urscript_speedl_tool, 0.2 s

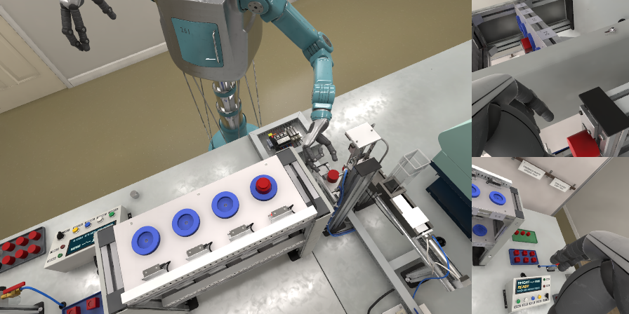R -382 373 594, 0 100 0, -38 0 -93, 96, tips 15 -12 123, 21 106 124, 4 106 125. L 184 810 427, 44 47 -77, 87 0 50, 36, tips 15 -12 125, 16 -82 126, 6 -44 74. Camera 1131, -11 86 50, 99 13 0

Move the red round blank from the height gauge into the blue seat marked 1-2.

speedl(in_tool([0.000, 0.000, 0.000, 0.00, 0.00, 0.00]), a=5) # right
rq_move(0) # right
set_thumb([0.000, 0.000, 0.000]) # right
set_index([0.000, 0.000, 0.000]) # right
set_middle([0.000, 0.000, 0.000]) # right
speedl(in_tool([0.003, 0.001, 0.103, 0.00, 0.00, 0.00]), a=5) # left
rq_move(181) # left
set_thumb([0.000, -0.010, -0.005]) # left
set_index([0.000, 0.014, -0.005]) # left
set_middle([0.000, 0.000, 0.003]) # left
